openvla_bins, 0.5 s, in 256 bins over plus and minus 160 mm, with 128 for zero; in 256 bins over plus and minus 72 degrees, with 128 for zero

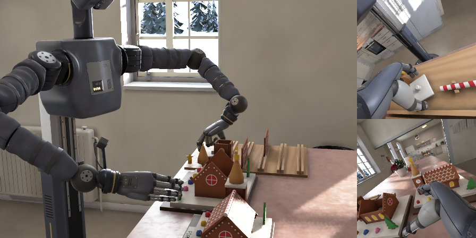R -45 185 1280, 58 27 77, 81 -9 -58, 96, tips 15 -12 123, 21 106 124, 4 106 125, -13 107 122, -28 104 102. L 142 130 1890, 2 98 21, 100 -4 8, 73, tips 15 -3 125, 24 -91 125, 7 -91 125, -10 -40 66, -21 -39 59. Base. Camera 1480, -2 -98 -22

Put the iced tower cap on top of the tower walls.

128 128 128 128 128 128 255 128 128 128 128 128 128 128 128 128 128 128 128 128 128 128 128 137 129 128 128 128 194 128 128 128 128 128 128 128 128 128 128 128 128 128 128 128 128 128 128
